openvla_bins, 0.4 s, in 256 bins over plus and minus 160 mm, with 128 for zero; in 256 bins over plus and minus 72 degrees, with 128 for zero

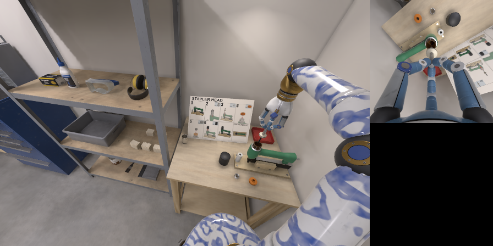R 379 14 601, 0 74 68, -31 -64 70, 6, tips 0 -10 146, 10 6 146, -10 6 146. Head 18 42. Camera 732, 0 -74 -67

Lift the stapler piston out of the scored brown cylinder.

95 116 127 128 128 128 6 128 128 128 128 128 128 128 128 128 128 128
